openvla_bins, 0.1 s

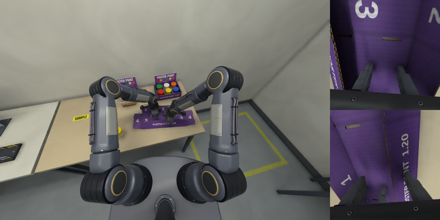R 9 62 854, -25 36 90, 0 93 -37, 73. L -62 46 907, 13 56 82, -7 -82 57, 43. Base. Head -1 55. Camera 786, 0 -57 -82

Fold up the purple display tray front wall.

128 128 129 128 128 128 167 128 128 128 128 128 128 102 128 128 128 128 128
